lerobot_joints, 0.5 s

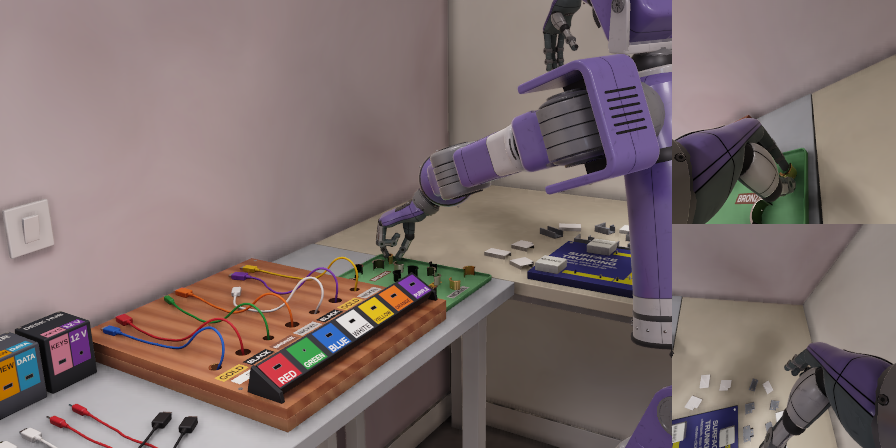R joints 133 26 -85 16 -100 107 -172, 562 -368 438, -44 18 -88, 83 -29 -47, 96, tips 15 -12 123, 21 106 124, 4 106 125, -13 107 122. L joints 85 -1 -88 40 27 -77 100, 654 73 28, 10 10 -99, -70 -70 -14, 4, tips 15 -33 124, 16 -61 125, 7 -44 74, -10 -40 66. Torso joints 491. Base. Camera -763 1141 645, 80 -52 -29, -55 -83 -5
{"right_j1.pos": 132.8, "right_j2.pos": 26.3, "right_j3.pos": -84.6, "right_j4.pos": 15.8, "right_j5.pos": -100.3, "right_j6.pos": 107.1, "right_j7.pos": -171.7, "right_grip.pos": 100, "right_thumb_x.pos": 15.0, "right_thumb_y.pos": -12.1, "right_thumb_z.pos": 123.0, "right_index_x.pos": 21.1, "right_index_y.pos": 105.7, "right_index_z.pos": 124.2, "right_middle_x.pos": 4.0, "right_middle_y.pos": 106.3, "right_middle_z.pos": 125.3, "right_ring_x.pos": -12.5, "right_ring_y.pos": 106.7, "right_ring_z.pos": 121.6, "left_j1.pos": 85.2, "left_j2.pos": -1.0, "left_j3.pos": -88.0, "left_j4.pos": 39.7, "left_j5.pos": 26.7, "left_j6.pos": -76.9, "left_j7.pos": 99.7, "left_grip.pos": 4, "left_thumb_x.pos": 15.2, "left_thumb_y.pos": -33.2, "left_thumb_z.pos": 124.1, "left_index_x.pos": 15.5, "left_index_y.pos": -60.7, "left_index_z.pos": 125.2, "left_middle_x.pos": 6.5, "left_middle_y.pos": -43.5, "left_middle_z.pos": 74.5, "left_ring_x.pos": -9.8, "left_ring_y.pos": -40.3, "left_ring_z.pos": 65.9, "t1.pos": 490.7, "forward.pos": 0.0, "left.pos": 0.0, "turn_left.pos": 0.0}

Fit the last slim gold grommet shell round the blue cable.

{"right_j1.pos": 132.8, "right_j2.pos": 26.3, "right_j3.pos": -84.6, "right_j4.pos": 15.7, "right_j5.pos": -100.3, "right_j6.pos": 107.1, "right_j7.pos": -171.8, "right_grip.pos": 100, "right_thumb_x.pos": 14.9, "right_thumb_y.pos": -12.0, "right_thumb_z.pos": 123.1, "right_index_x.pos": 21.1, "right_index_y.pos": 105.6, "right_index_z.pos": 124.3, "right_middle_x.pos": 3.9, "right_middle_y.pos": 106.3, "right_middle_z.pos": 125.3, "right_ring_x.pos": -12.6, "right_ring_y.pos": 106.7, "right_ring_z.pos": 121.6, "left_j1.pos": 85.1, "left_j2.pos": -1.2, "left_j3.pos": -88.0, "left_j4.pos": 39.4, "left_j5.pos": 26.7, "left_j6.pos": -76.8, "left_j7.pos": 99.6, "left_grip.pos": 0, "left_thumb_x.pos": 15.2, "left_thumb_y.pos": -37.2, "left_thumb_z.pos": 124.1, "left_index_x.pos": 16.7, "left_index_y.pos": -55.8, "left_index_z.pos": 125.3, "left_middle_x.pos": 6.5, "left_middle_y.pos": -43.5, "left_middle_z.pos": 74.5, "left_ring_x.pos": -9.8, "left_ring_y.pos": -40.4, "left_ring_z.pos": 65.3, "t1.pos": 490.6, "forward.pos": 0.0, "left.pos": 0.0, "turn_left.pos": 0.0}
